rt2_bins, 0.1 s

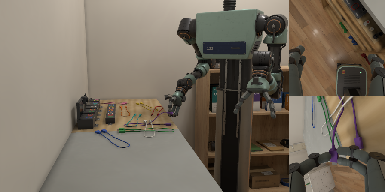R 307 -218 867, 81 3 -58, -58 -10 -81, 10, tips 0 -19 131, 12 8 131, -12 8 131. L 415 235 950, 41 0 -91, 0 -100 0, 126, tips 0 75 145, 12 -74 147, -12 -74 147. Base. Camera 1641 507 1228, -82 -55 -17, -55 83 -1

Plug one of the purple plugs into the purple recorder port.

0 123 124 132 127 118 122 255 128 129 127 128 128 128 128 128 128 128 128 128 128 128 128 0 128 128 128 128 128 128 128 128 128 128 128 128
